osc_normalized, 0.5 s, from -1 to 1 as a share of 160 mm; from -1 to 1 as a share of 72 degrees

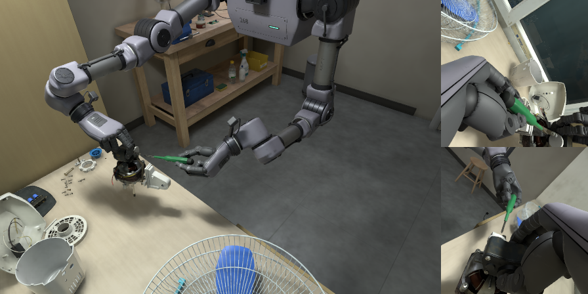R 629 -72 253, -5 19 -98, -32 93 20, 37, tips 15 16 124, 22 66 126, 5 69 126, -12 43 55, -28 40 51. L 536 77 241, 52 -85 -7, -76 -49 43, 0, tips 15 -35 124, 21 -59 126, 5 -43 120, -12 -43 56, -28 -41 50. Base. Camera 889 581 797, -54 -53 -65, -67 74 -4

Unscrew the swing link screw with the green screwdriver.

[0.000, 0.000, 0.000, 0.000, 0.000, 0.000, 0.54, 0.007, 0.000, 0.000, 0.000, 0.000, 0.000, 0.000, 0.000, 0.000, 0.000, 0.000, 0.000, 0.000, 0.000, 0.000, 0.003, 0.003, 0.001, 0.092, -0.186, 0.000, 1.00, -0.002, 0.007, 0.003, 0.000, 0.009, -0.004, 0.000, -0.007, -0.003, 0.000, 0.000, 0.000, 0.000, 0.000, 0.000, 0.000, 0.000, 0.000]
